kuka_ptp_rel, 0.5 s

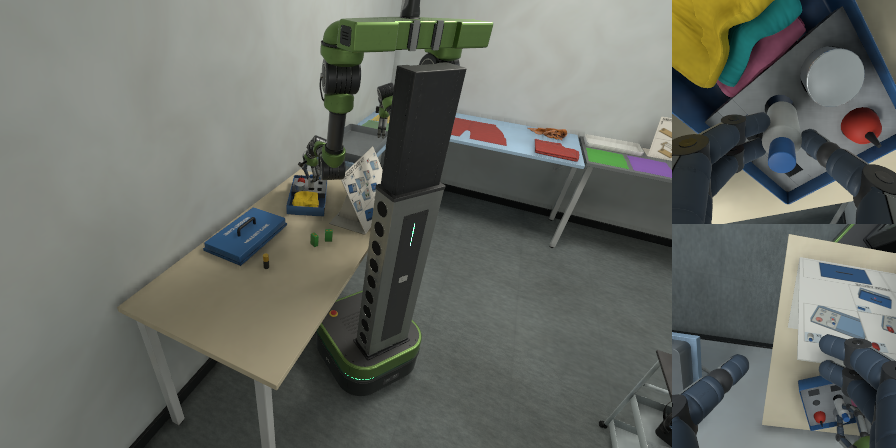R joints 0 -1 135 -25 -100 -151, 443 -264 340, 0 0 -100, -76 65 0, 57, tips 0 -37 145, 12 36 146, -12 36 147. L joints -19 4 85 -24 -54 -136, 546 92 96, 4 -7 -100, 96 27 2, 24, tips 0 21 145, 12 -20 147, -12 -21 146. Torso joints 786. Base. Camera -1053 897 1014, 71 -43 -56, -49 -87 6

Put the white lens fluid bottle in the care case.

R: GRIP(57.2)
L: PTP_REL {A1 -0.06, A2 0.03, A3 -1.54, A4 -0.48, A5 1.35, A6 0.82}
L: GRIP(9.0)
